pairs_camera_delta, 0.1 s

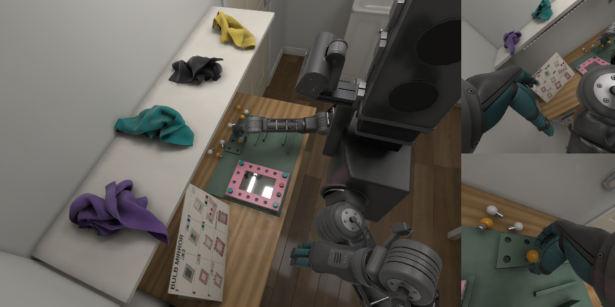R 56 -85 1459, 11 54 84, -63 -61 48, 42, tips 15 18 124, 24 75 125, 6 76 125, -10 40 66. L 214 252 617, 11 54 84, 93 25 -28, 96, tips 15 12 123, 21 -106 124, 4 -106 125, -13 -107 122. Base. Camera 1250, -11 -54 -84

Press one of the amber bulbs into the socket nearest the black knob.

R: position x=-1 y=+7 z=+10 rotation rx=+0.2 ry=+0.1 rz=+0.1 grip=+1 thumb thumb_x=+0 thumb_y=+0 thumb_z=+0 index index_x=+0 index_y=+0 index_z=+0 middle middle_x=+0 middle_y=+1 middle_z=+0 ring ring_x=+0 ring_y=+0 ring_z=-1 | L: position x=+0 y=+0 z=+0
